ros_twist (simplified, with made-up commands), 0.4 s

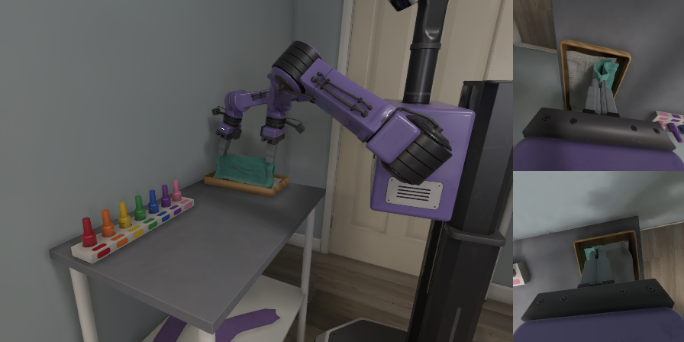R 677 -140 120, 34 -5 -94, -12 -99 1, 4. L 470 -113 121, 13 -7 -99, 12 99 -6, 4. Base. Camera 159 861 390, 33 -90 -29, -93 -35 2

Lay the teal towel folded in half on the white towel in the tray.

right_twist: {linear: {x: -0.010, y: -0.086, z: -0.083}, angular: {x: 0.00, y: 0.00, z: 0.00}}
right_gripper: {position: 0.004}
left_twist: {linear: {x: -0.009, y: -0.085, z: -0.084}, angular: {x: 0.00, y: 0.00, z: 0.00}}
left_gripper: {position: 0.004}
cmd_vel: {linear: {x: 0.000, y: 0.000}, angular: {z: 0.000}}
